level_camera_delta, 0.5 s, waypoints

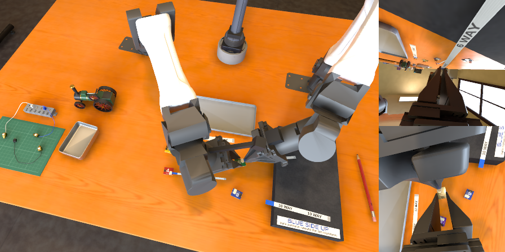R 117 568 214, 51 86 6, 12 0 -99, 19. L 148 571 221, -78 63 -7, 11 2 -99, 6. Camera 620, -1 87 49, 100 1 0

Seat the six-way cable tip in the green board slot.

R500500501501500500496 L500500502500499500494
